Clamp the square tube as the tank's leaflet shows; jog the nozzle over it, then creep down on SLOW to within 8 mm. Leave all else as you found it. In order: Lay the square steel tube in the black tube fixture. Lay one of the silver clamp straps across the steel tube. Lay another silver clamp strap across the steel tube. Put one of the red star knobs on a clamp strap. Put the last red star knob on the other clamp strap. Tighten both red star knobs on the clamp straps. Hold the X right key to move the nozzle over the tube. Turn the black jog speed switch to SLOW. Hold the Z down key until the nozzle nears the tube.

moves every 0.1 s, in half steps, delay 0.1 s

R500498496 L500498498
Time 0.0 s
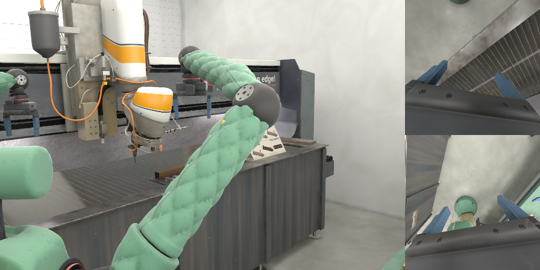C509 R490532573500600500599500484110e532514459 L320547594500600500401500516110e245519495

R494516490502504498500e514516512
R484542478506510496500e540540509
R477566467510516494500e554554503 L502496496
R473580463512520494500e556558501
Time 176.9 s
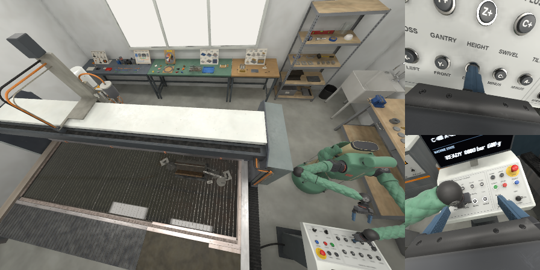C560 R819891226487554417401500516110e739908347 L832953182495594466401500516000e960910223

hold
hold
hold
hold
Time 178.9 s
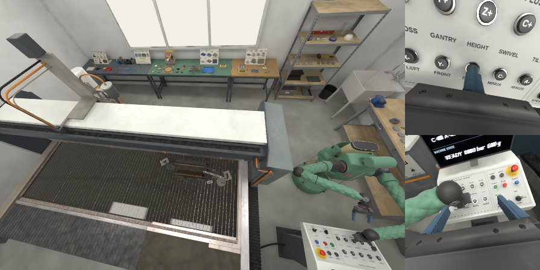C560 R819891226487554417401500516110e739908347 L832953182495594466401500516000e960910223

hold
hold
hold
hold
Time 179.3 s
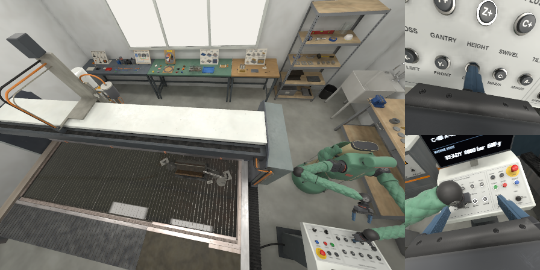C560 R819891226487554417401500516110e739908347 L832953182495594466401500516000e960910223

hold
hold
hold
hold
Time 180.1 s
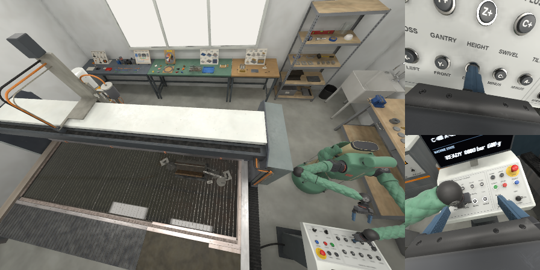C560 R819891226487554417401500516110e739908347 L832953182495594466401500516000e960910223

hold
hold
hold
hold
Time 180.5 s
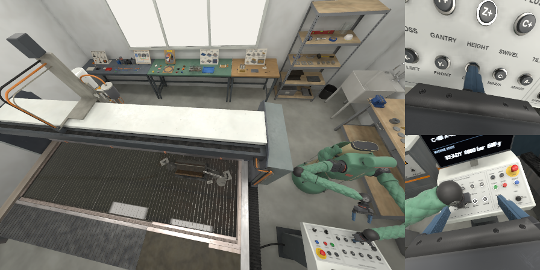C560 R819891226487554417401500516110e739908347 L832953182495594466401500516000e960910223

hold
hold
hold
hold
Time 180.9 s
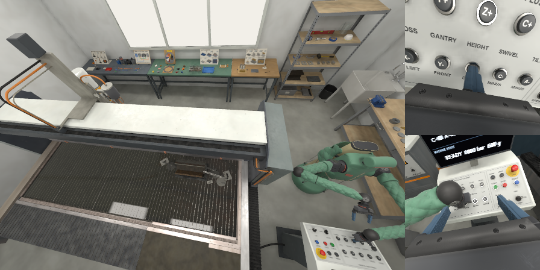C560 R819891226487554417401500516110e739908347 L832953182495594466401500516000e960910223

hold
hold
hold
hold
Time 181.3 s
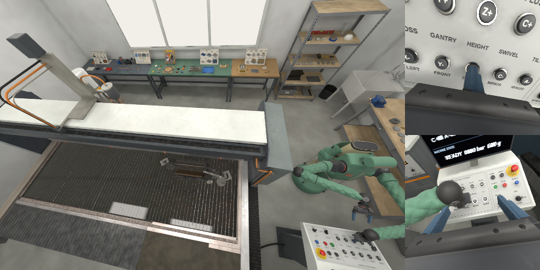C560 R819891226487554417401500516110e739908347 L832953182495594466401500516000e960910223

hold
hold
hold
hold
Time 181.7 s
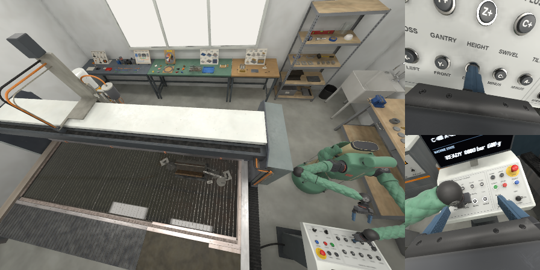C560 R819891226487554417401500516110e739908347 L832953182495594466401500516000e960910223

hold
hold
hold
hold
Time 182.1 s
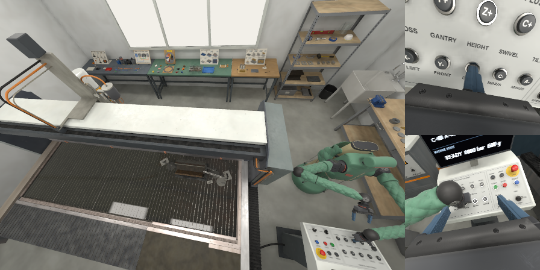C560 R819891226487554417401500516110e739908347 L832953182495594466401500516000e960910223

hold
hold
hold
hold
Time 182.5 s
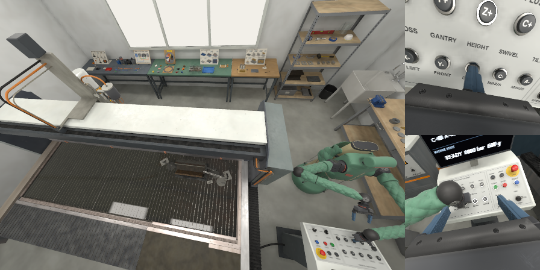C560 R819891226487554417401500516110e739908347 L832953182495594466401500516000e960910223

hold
hold
hold
hold
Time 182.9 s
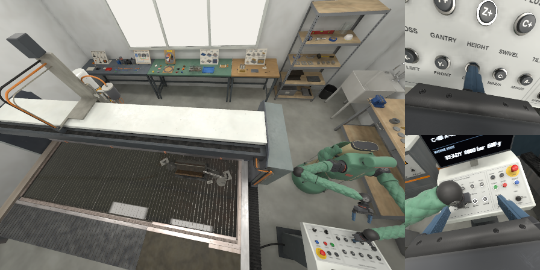C560 R819891226487554417401500516110e739908347 L832953182495594466401500516000e960910223

hold
hold
hold
hold
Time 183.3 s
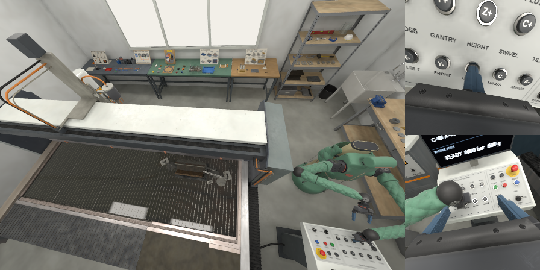C560 R819891226487554417401500516110e739908347 L832953182495594466401500516000e960910223

hold
L502496501
L503484505
L504472511
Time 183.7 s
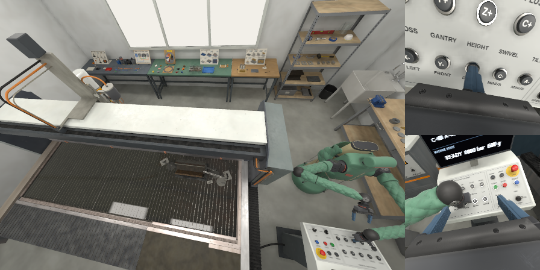C560 R819891226487554417401500516110e739908347 L832952183495594466401500516000e960910223

L504478508
L503488505
hold
hold
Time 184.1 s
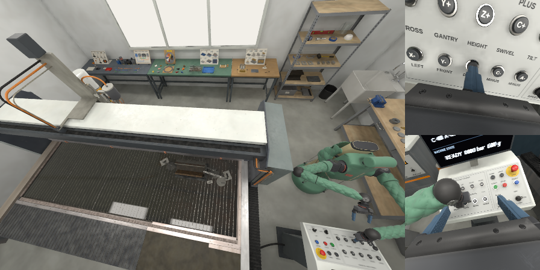C560 R819891226487554417401500516110e739908347 L832950184495594466401500516000e960908223

L507466513
L514432527500500500540e500470510
L539422534500500500540e522462508
L565430535500500500540
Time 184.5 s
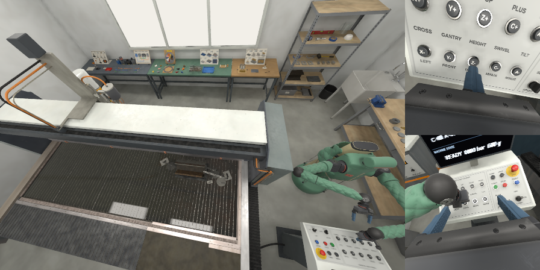C560 R819891226487554417401500515110e739908347 L836939188495594466401500516013e964902224

L581444530500500500540
L588454528500500500540
L588458528500500500527e571486501
L587458527e569484504
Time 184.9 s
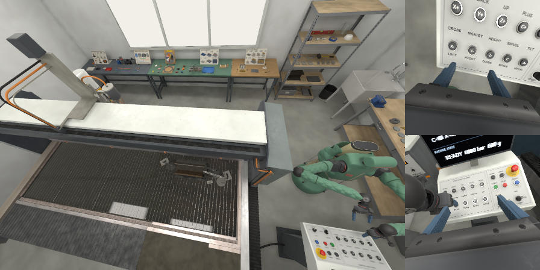C560 R819891225487554417401500516110e739908347 L854928194494594465401500516080e982897225

L578460528e562490504
L566466523e547496502
L537482512e520502501
L515494504
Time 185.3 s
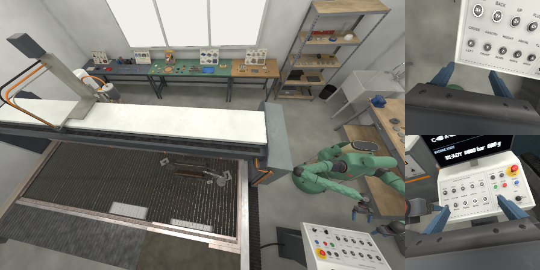C560 R819891226487554417401500516110e739909347 L867922199494594465401500516080e994894226

hold
hold
hold
hold
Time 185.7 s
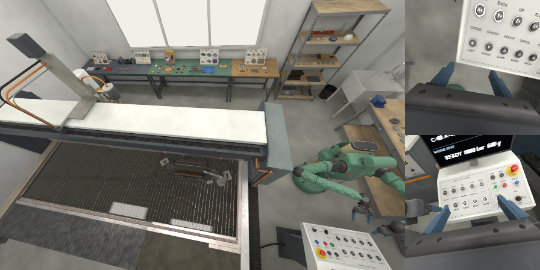C560 R819891225487554417401500516110e739909347 L868922199495594466401500516080e995894226

hold
hold
hold
hold
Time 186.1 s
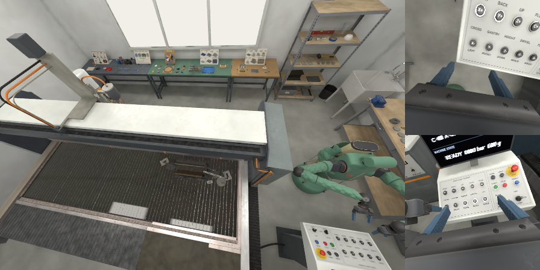C560 R819891226487554417401500516110e739909347 L868922199495594466401500516080e995894226

hold
hold
hold
hold
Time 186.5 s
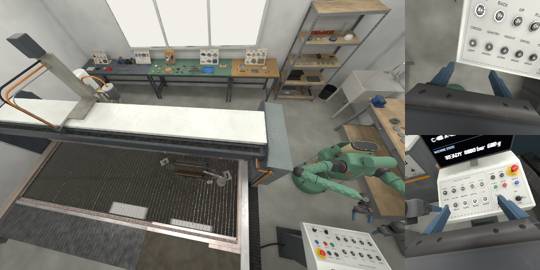C560 R819891226487554417401500516110e739909347 L868922199495594466401500516080e995894226

hold
hold
hold
hold
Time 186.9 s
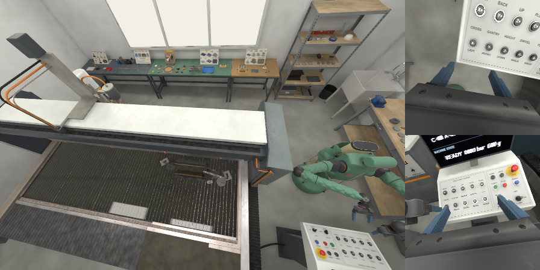C560 R819891226487554417401500516110e739909347 L868922199495594466401500516080e995894226

done
